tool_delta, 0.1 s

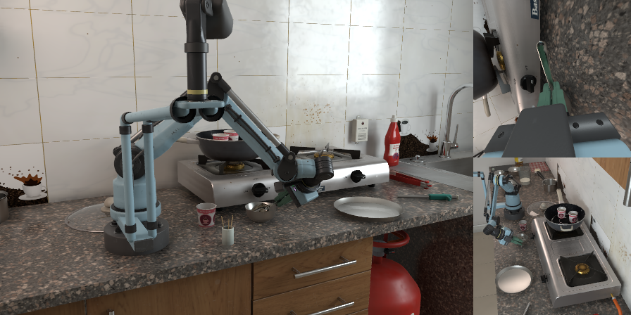R 129 378 1196, -40 60 69, 48 78 -40, 7. Camera 1245, 0 21 98, 100 0 0

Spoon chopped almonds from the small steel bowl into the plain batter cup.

R500503493500498495498
